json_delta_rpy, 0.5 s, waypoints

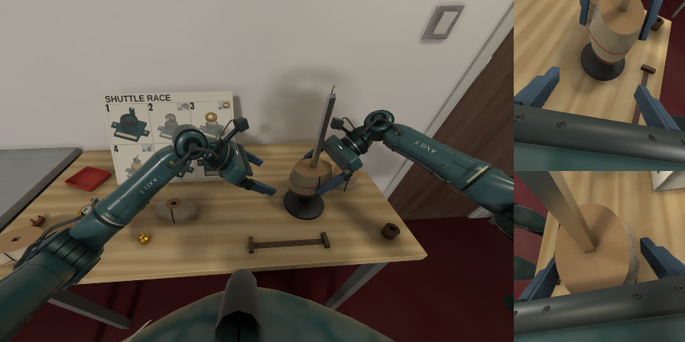R 486 -183 118, -14 75 -65, 98 18 -1, 108. L 472 -48 143, 15 -75 -64, -98 -20 0, 105. Base. Head -4 42. Camera 113 -6 486, 74 -5 -67, -7 -100 0

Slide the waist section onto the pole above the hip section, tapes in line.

{"right": {"position": {"x": 8.9, "y": -48.8, "z": 43.3}, "grip": 1.00}, "left": {"position": {"x": -0.3, "y": 0.0, "z": 0.2}, "rotation": {"roll": 0.1, "pitch": -0.1, "yaw": 0.0}}, "base": {"forward": -0.1, "left": -0.1, "turn_left": 0.0}}
